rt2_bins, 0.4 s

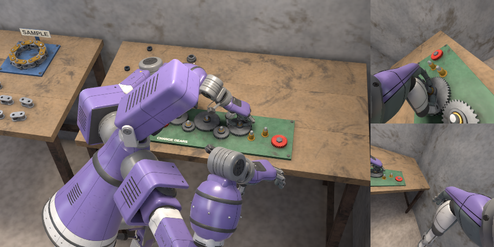R 320 -364 307, 0 0 -100, 100 0 0, 96, tips 15 -12 123, 21 106 124, 4 106 125, -13 107 122. L 538 58 26, 2 3 -100, -85 52 0, 13, tips 17 -27 108, 19 -67 109, 6 -45 63, -10 -43 55. Base. Camera -134 -956 1390, 27 61 -74, 88 -47 -6

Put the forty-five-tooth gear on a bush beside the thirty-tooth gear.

0 128 128 128 128 128 128 0 128 128 128 128 128 128 128 128 128 128 128 128 128 128 127 128 128 128 211 126 145 136 126 111 136 128 128 128 128 128 128 128 128 128
